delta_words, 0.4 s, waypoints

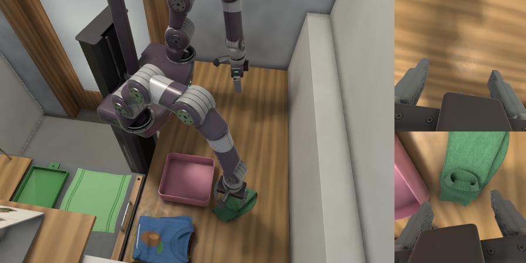R 114 1051 404, 0 100 -1, 94 0 -33, 89. L 182 953 912, 18 98 -4, -18 -1 -98, 92. Base. Camera 1957, -1 83 56, 100 1 0

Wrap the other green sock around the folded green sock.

R right 28 down 8 away 14 cw 27 open 5 L right 0 B500500500
